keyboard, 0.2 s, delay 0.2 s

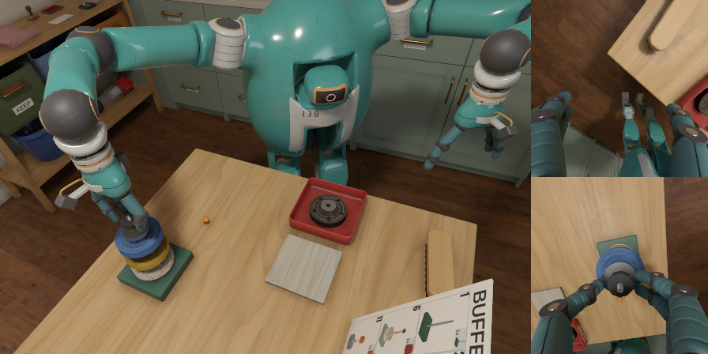R -295 504 414, 0 100 0, -83 0 56, 42, tips 0 -30 145, 12 29 147, -12 29 147. L 380 540 569, 0 100 0, -98 0 -22, 126, tips 0 75 145, 12 -74 147, -12 -74 147. Base. Camera 690, -6 71 71, 100 8 0

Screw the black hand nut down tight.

R> w1 q24
